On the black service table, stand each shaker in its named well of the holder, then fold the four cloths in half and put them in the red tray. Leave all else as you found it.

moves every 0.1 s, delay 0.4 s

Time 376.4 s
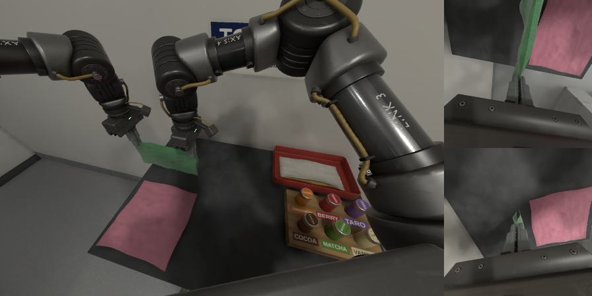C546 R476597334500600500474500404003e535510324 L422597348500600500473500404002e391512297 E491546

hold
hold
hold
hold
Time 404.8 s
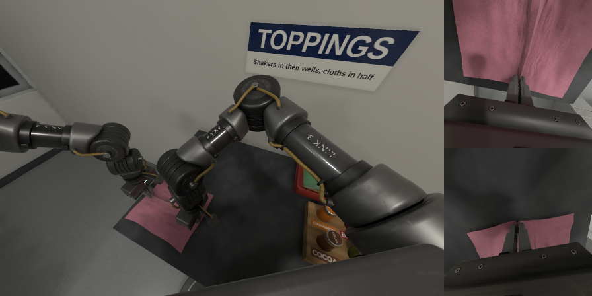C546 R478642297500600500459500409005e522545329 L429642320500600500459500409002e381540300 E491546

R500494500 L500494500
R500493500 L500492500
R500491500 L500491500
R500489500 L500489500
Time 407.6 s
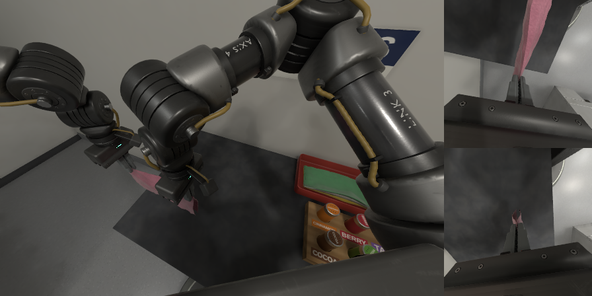C546 R479597297500600500459500409003e532508321 L428598320500600500459500409002e380510287 E491546

hold
hold
hold
hold
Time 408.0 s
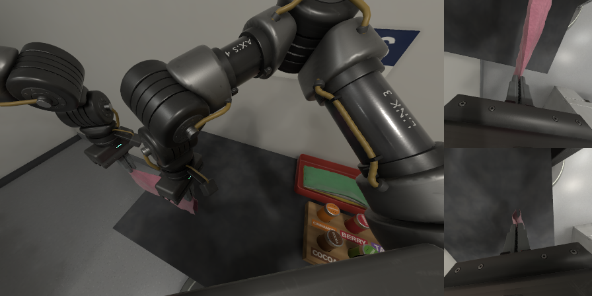C546 R478598297500600500459500409003e532508321 L428598320500600500459500409002e379510287 E491546

hold
hold
hold
hold
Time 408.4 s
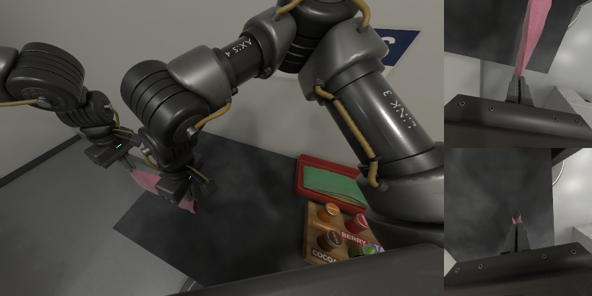C546 R478598297500600500459500409003e532508321 L428598320500600500459500409002e379510287 E491546

hold
hold
hold
B500500495
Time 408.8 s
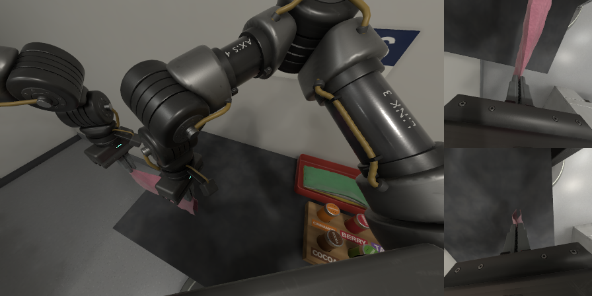C546 R478598297500600500459500409003e532508321 L428598320500600500459500409002e380510287 E491546

B500500485
B500500472
L502499501 B500500461
R503500501 B500500451
L502500501 B500500443
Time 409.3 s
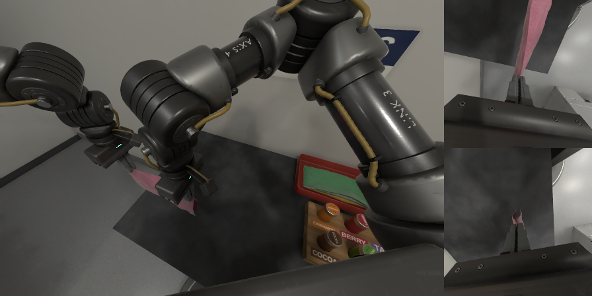C546 R479598297500600500459500409003e533508321 L429598320500600500459500409002e380510288 E491546

B500500436
B500500431
L501499500500501500500 B500500426
L501499500 B500500424
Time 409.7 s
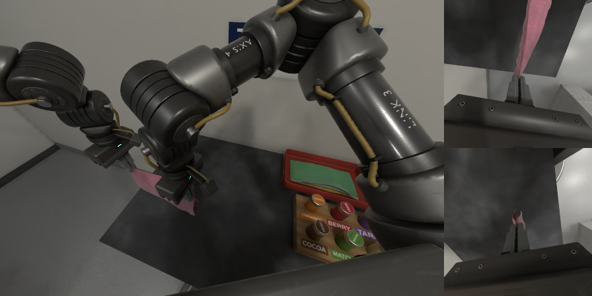C546 R479598297500600500459500409003e532508321 L429598320500600500459500409002e380510287 E491546

B500500423
B500500426
B500500428
B500500434
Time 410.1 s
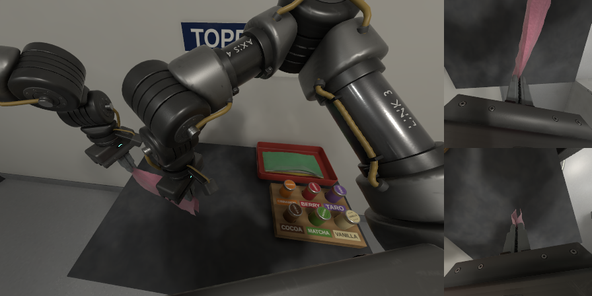C546 R479598297500600500459500409003e535508320 L429597320500600500459500409002e382510291 E491546

B500500441
B500500450
L499500499 B500500460
R499499499 B500500469
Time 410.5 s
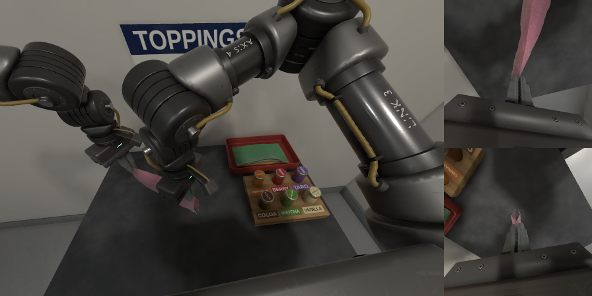C546 R479598297500600500459500409003e535508320 L429597320500600500459500409002e382510290 E491546

B500500481
L499500499
R499500499 L498500499
hold
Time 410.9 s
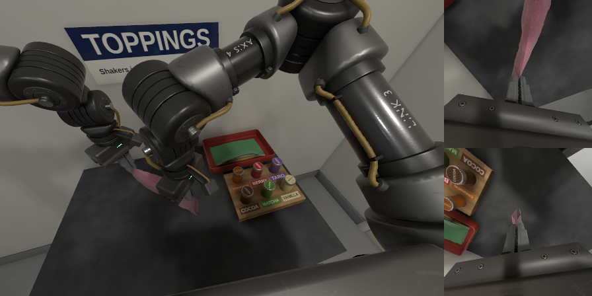C546 R479598297500600500459500409003e533508321 L429597320500600500459500409002e380510288 E491546

hold
hold
hold
hold
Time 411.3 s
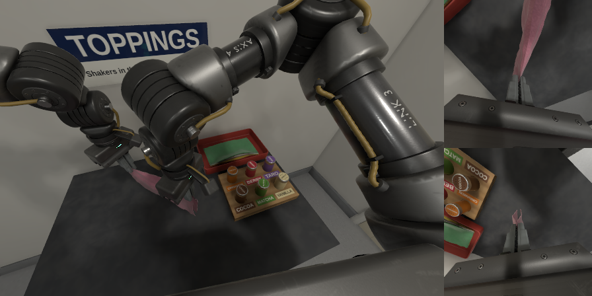C546 R479597296500600500459500409003e532508321 L428598320500600500459500409002e379510287 E491546

hold
hold
hold
hold
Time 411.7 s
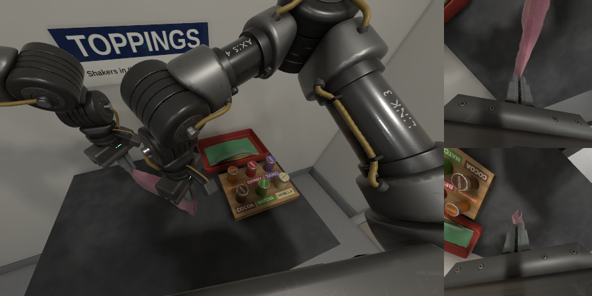C546 R478597296500600500459500409003e532508321 L428598320500600500459500409002e379510287 E491546

hold
hold
hold
R500500501
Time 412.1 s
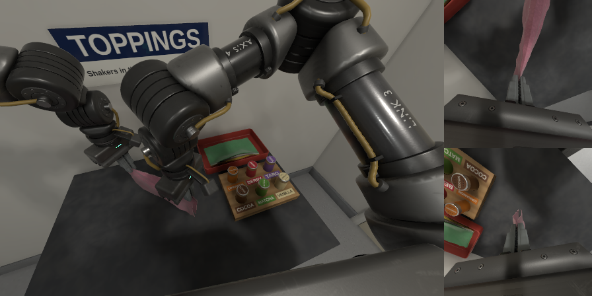C546 R479597296500600500459500409003e532508321 L428598320500600500459500409002e379510287 E491546

R501499508501498500500 L499499505501498500500
R501498516501496499500 L498498510501496500500
R502498525502495499500 L497498515502495499500
R502498530502494499500 L497498518502494499500
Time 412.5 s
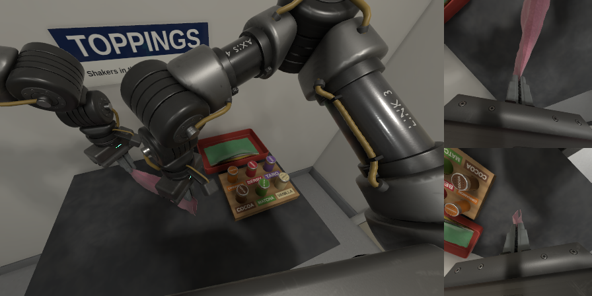C546 R479597297500600500459500409003e532508321 L428598320500600500459500409002e379510287 E491546

R503498532502493499500 L498498519503493499500
R504497532503493499500 L499498519503492500500
R505497532503493500500 L501497518503493500500
R505497531503493500500 L501497518503493499500
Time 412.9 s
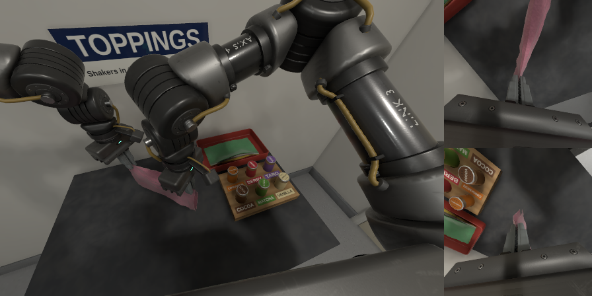C546 R479597306501600502466502406003e534507322 L427597325501600502466503406002e380511288 E491546

R505498532503493499500e507495499 L502497518503493499500
R506498531503493499500 L503498518503493500500
R507498531503492499500 L504498518503493500500
R509497531504493500500 L506497518503493500500
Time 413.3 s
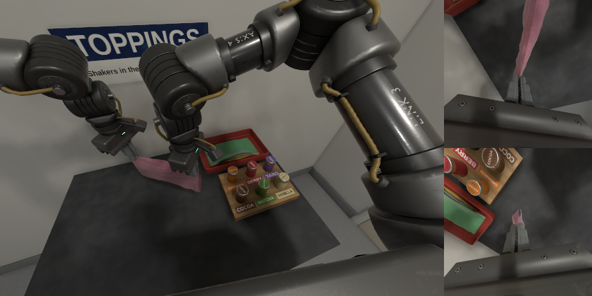C546 R481596319501600505475506403003e538507323 L427596333501600506475506403002e381512290 E491546

R510497531504493500500 L508498518503493499500
R511498531503493500500 L509498517503493499500e511498507
R511498530503493499500 L510498516503493500500
R512498529504494500500 L511497517504493500500
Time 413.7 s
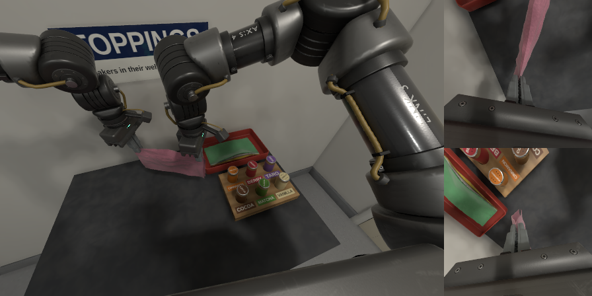C546 R483595332501600510486510401003e542506323 L429595341501599510485510402002e385512293 E491546

R514498528504494500500 L514498516504493500500
R516498528503494500500 L516498515503494500500
R518498527503494500500e514497501 L518498515503494500500
R519499526504494500500 L519498515503494500500
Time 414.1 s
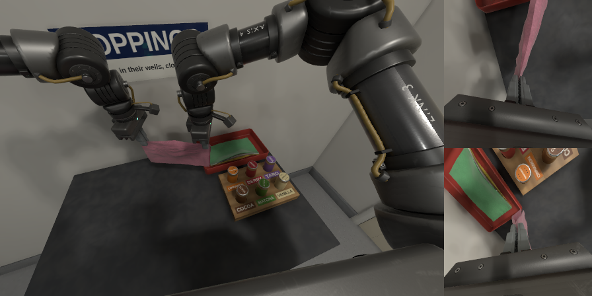C546 R488594346501599514496514401003e546506324 L433594348501599514496514401002e391511296 E491546

R520498524504494500500 L521499513504495501500
R522499522503495500500 L523499512504495501500
R524499521503496500500 L525499512503495500500
R525499520503496501500 L526499512503495500500
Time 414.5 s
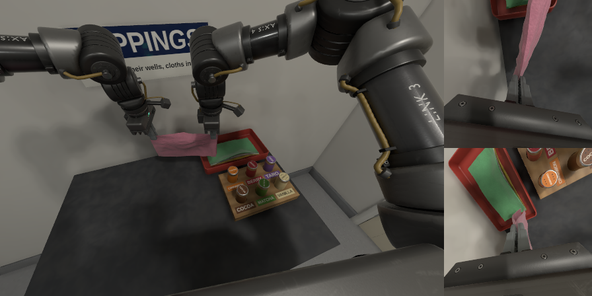C546 R496593359499598520506520402003e552505325 L441593356499598519506519402002e398512301 E491546

R526499519503495501500 L526499511503496500500
R526499518504495500500 L527499510504496500500e528498507
R525499518504496500500 L527499510504496501500
R525499519504496501500 L527499511504496501500
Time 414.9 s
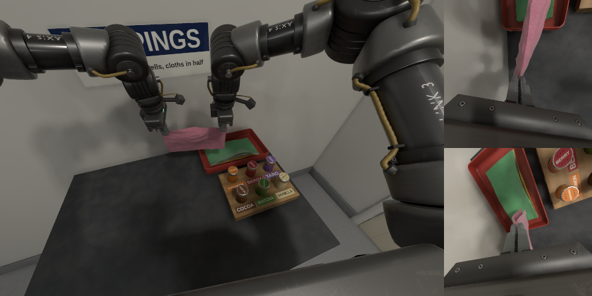C546 R504593367497597523512524404003e561506326 L450593360497597523512524404002e409512305 E491546

R525500520504496501500e522501499 L526500512504496501500e532496504
R525500520504496501500e521501498 L526500513505496501500e533494502
R524500521505496501500e521503499 L525499513505496501500e531499502
R523500522506496501500e521505499 L524499514506496501500e530504503
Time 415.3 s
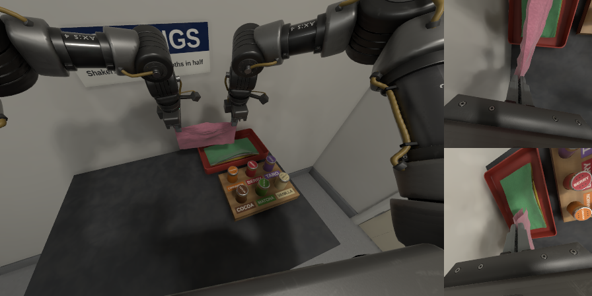C546 R517592377494596529519529406003e572507327 L463592366494596529519529406002e421512309 E491546

R521501524507497502500 L523500517507496502500e530507503
R518502526509497502500 L520502519509496502500e530506502
R513505528511497503500e522518504 L515505521511497503500e525509503
R508509528512497504500e521525506 L509509523512498504500e519516505
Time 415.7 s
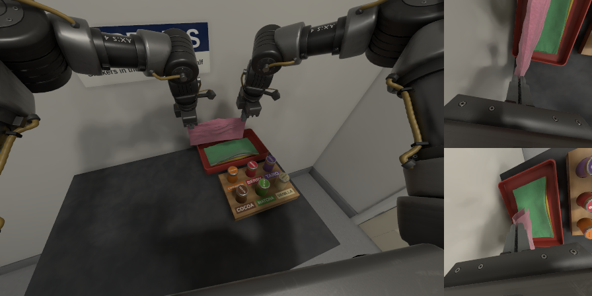C546 R526593385491594534524535409003e580508326 L472593371491594534523535409002e435512310 E491546

R504517523511498503500 L504518520510498503500
R501524517508499502500e510526507 L502524515508499502500
R500526510505499501500e509528508 L501525509505499501500
R500524505e506524506 L500524504503500501500
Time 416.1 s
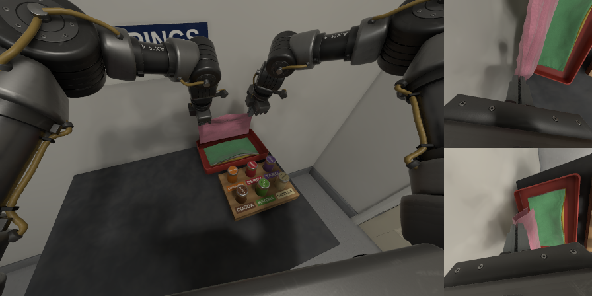C546 R533595396485588546526548416003e589516328 L480594380485588546526548416002e446517311 E491546

R500518502501500501500e502515504 L500518501
R500512500 L499513500e498512504
R500505500 L499506500e498508503
Le499503501
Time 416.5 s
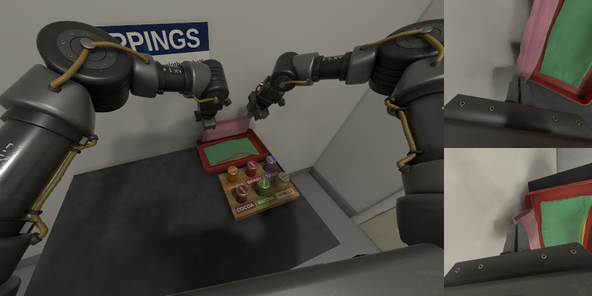C546 R534605403482582554527557422003e592526331 L481604385482582554526557422002e450525314 E491546

hold
L500500499500499500500
hold
hold
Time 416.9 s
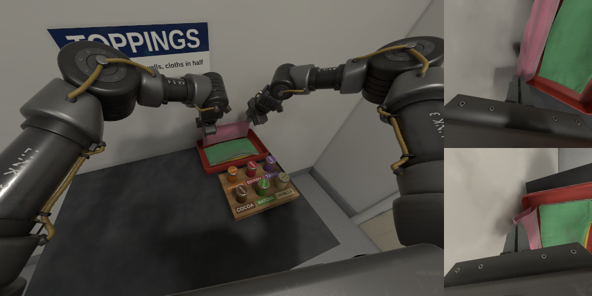C546 R534609403482582554526557422003e593528331 L481609386482582555525558422002e449528315 E491546

hold
hold
hold
hold
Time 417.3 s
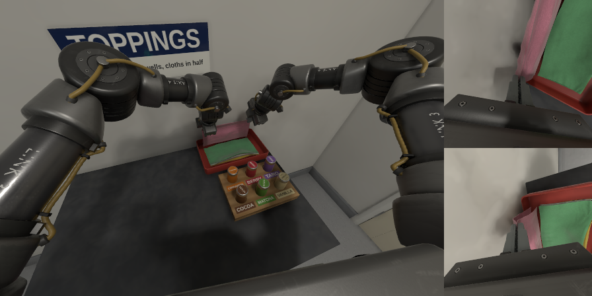C546 R534609403482582554526557422003e592528332 L481609386482582555526558423002e449528315 E491546

hold
hold
hold
hold
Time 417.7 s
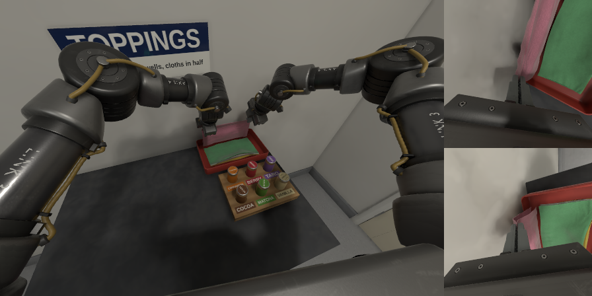C546 R534609403482582554526557422003e593528332 L481609386482582554526558423002e449528315 E491546

hold
hold
hold
hold
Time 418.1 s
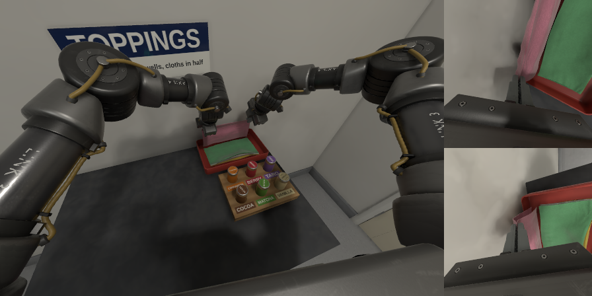C546 R534609403482582554526557422003e592528332 L481609386482582554526558423002e449528315 E491546

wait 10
R500503497 L501503497499500500500
R502507494498500499500 L502507494498500499500
R504509490496500499500 L504509490497500499500
R504510487495500498500 L504509488495500498500
R505510485495500498500 L505509485494500498500
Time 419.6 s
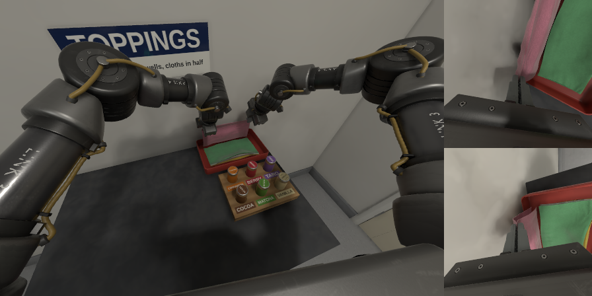C546 R534609403482582554526557422003e593529332 L481609385482582554526557422002e449528315 E491546

R505509484494500498500 L505509484494500498500
R505509484494500498500 L505510485494500498500
R504509485494500498500 L504510485493500498500
R505511486493500497500 L504511486493500498500
